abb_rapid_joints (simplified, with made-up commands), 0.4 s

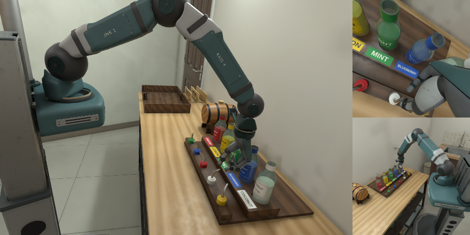R joints 39 54 85 41 0, 477 -320 118, -47 38 -80, 62 -50 -60, 9, tips 15 29 124, 15 63 125, 6 44 75. Torso joints 781. Base. Camera -22 -701 540, 53 75 -39, 83 -55 8
MoveAbsJ [39.1,53.9,84.7,41.4,-0.3], v10, fine, tool0;
g_MoveTo 9.0;
Set_thumb [15.3,29.4,124.5];
Set_index [15.5,63.3,125.3];
Set_middle [6.1,43.6,74.8];
Set_torso [780.6];
Set_base [0.0,0.0,0.0];

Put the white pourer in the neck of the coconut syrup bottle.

MoveAbsJ [39.4,53.7,86.8,39.4,2.4], v30, fine, tool0;
g_MoveTo 9.1;
Set_thumb [15.4,29.0,124.9];
Set_index [14.7,64.2,125.6];
Set_middle [6.3,43.7,74.6];
